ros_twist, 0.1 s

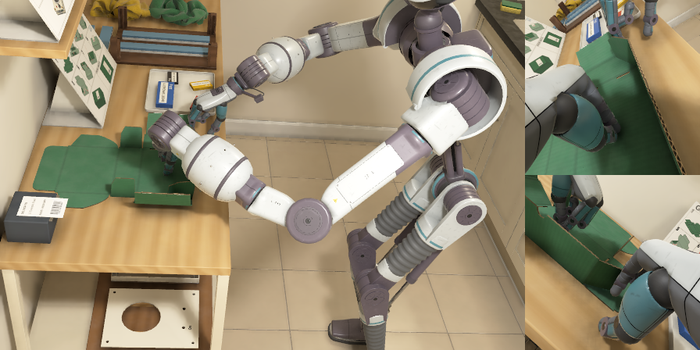R 668 -185 38, 21 6 -98, 94 25 22, 23, tips 22 27 153, 22 88 154, 9 55 93. L 766 5 22, 0 -1 -100, -16 99 -1, 0, tips 15 -53 152, 25 -62 154, 9 -55 82. Base. Camera 722 1583 1246, -12 -78 -61, -99 7 11

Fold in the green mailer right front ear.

right_twist: {linear: {x: 0.093, y: 0.101, z: 0.042}, angular: {x: -0.09, y: 0.44, z: 0.00}}
right_gripper: {position: 0.027}
right_thumb: {thumb_x: 0.000, thumb_y: 0.000, thumb_z: 0.000}
right_index: {index_x: 0.000, index_y: 0.000, index_z: 0.000}
right_middle: {middle_x: 0.000, middle_y: 0.000, middle_z: 0.000}
left_twist: {linear: {x: 0.000, y: 0.000, z: 0.000}, angular: {x: 0.00, y: 0.00, z: 0.00}}
left_gripper: {position: 0.000}
left_thumb: {thumb_x: -0.006, thumb_y: 0.063, thumb_z: 0.020}
left_index: {index_x: -0.010, index_y: -0.060, index_z: 0.020}
left_middle: {middle_x: 0.000, middle_y: 0.000, middle_z: 0.033}
cmd_vel: {linear: {x: 0.000, y: 0.000}, angular: {z: 0.00}}
